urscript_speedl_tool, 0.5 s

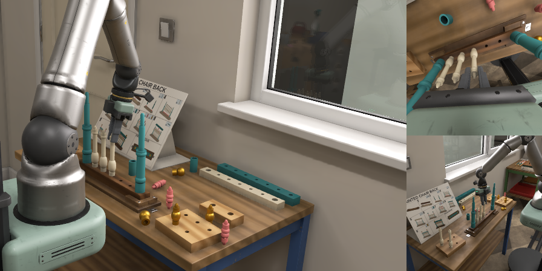R -247 489 1435, -18 98 -10, 50 0 -87, 17. Base. Camera 657, 2 31 95, 100 -7 0

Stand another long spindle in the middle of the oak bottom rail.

speedl(in_tool([0.001, 0.000, 0.005, 0.01, -0.02, 0.00]), a=5)
rq_move(180)
set_base([0.000, 0.000, 0.000])
